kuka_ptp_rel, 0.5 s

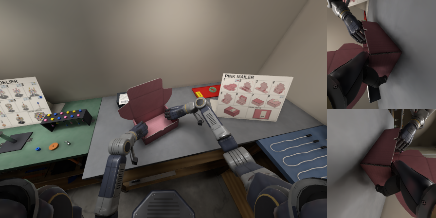R joints 25 44 -47 62 80 -71 -127, 596 -50 839, 60 35 -72, -51 86 -1, 25, tips 15 27 124, 21 67 125, 4 67 125, -13 67 121, -28 70 109. L joints 28 -9 -33 114 7 -54 -73, 473 151 833, 58 37 -72, -53 85 1, 25, tips 15 -27 124, 21 -67 125, 4 -67 125, -13 -67 122, -28 -69 109. Torso joints 563. Base. Head 0 47. Camera 113 0 1424, 68 0 -73, 0 -100 0

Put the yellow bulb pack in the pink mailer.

R: PTP_REL {A1 8.57, A2 -0.50, A3 1.25, A4 17.58, A5 -1.75, A6 -2.82, A7 19.37}
R: GRIP(37.2)
R: SET_thumb({thumb_x -0.1, thumb_y -4.8, thumb_z 0.0})
R: SET_index({index_x 0.0, index_y 4.4, index_z 0.0})
R: SET_middle({middle_x 0.0, middle_y 3.8, middle_z 0.0})
R: SET_ring({ring_x 0.0, ring_y 3.8, ring_z 0.0})
R: SET_little({little_x 0.1, little_y 3.9, little_z 0.0})
L: PTP_REL {A1 -0.91, A2 6.43, A3 -1.11, A4 7.76, A5 -0.87, A6 -12.50, A7 6.00}
L: GRIP(32.3)
L: SET_thumb({thumb_x 0.0, thumb_y 2.7, thumb_z 0.0})
L: SET_index({index_x 0.0, index_y -2.9, index_z 0.0})
L: SET_middle({middle_x -0.1, middle_y -3.9, middle_z 0.1})
L: SET_ring({ring_x -0.1, ring_y -3.4, ring_z 0.1})
L: SET_little({little_x 0.0, little_y -4.5, little_z 0.0})
